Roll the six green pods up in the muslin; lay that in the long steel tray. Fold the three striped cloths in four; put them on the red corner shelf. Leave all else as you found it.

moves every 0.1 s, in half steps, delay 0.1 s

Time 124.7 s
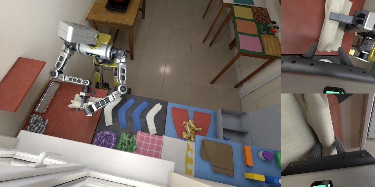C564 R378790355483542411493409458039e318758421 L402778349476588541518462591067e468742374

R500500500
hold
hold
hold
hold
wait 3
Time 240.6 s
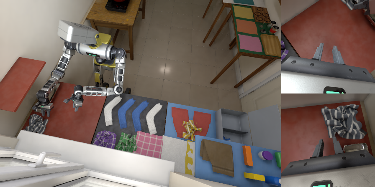C564 R308783331480581446402485514030e318765427 L372765341461585466448510585031e458747376

hold
hold
R494506496502500496500
R489512491505500492496 L500500500
R485516483511500487500
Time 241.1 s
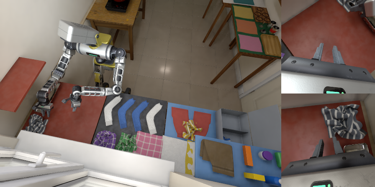C564 R307783330481582446402486514030e318765427 L369766341459585467449509585031e456747376

R481520481513500485497
R481524481511500485500
R483526481511502487500
R487528483509502491500
R489530487506502494500
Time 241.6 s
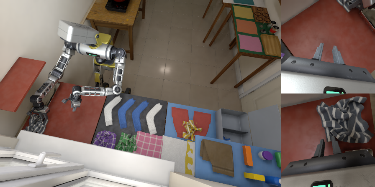C564 R302789325491589456401497514024e320757419 L369766341459585467449509585031e456747376

R489526491
R493518492502500498500
R498508496
R500502498
hold
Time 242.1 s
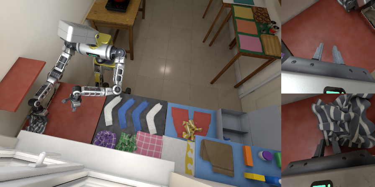C564 R300795323495591459401501514024e322753415 L369766341459585467449509585031e456747376

hold
hold
R498506502
R496512502
R498510500
hold
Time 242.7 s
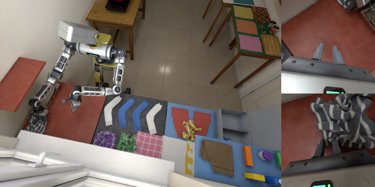C564 R300797323494591459401500514024e322753415 L369766341459585467449509585031e456747376

R500502500
hold
R500504500
R500506500500500500493
R500508500
hold
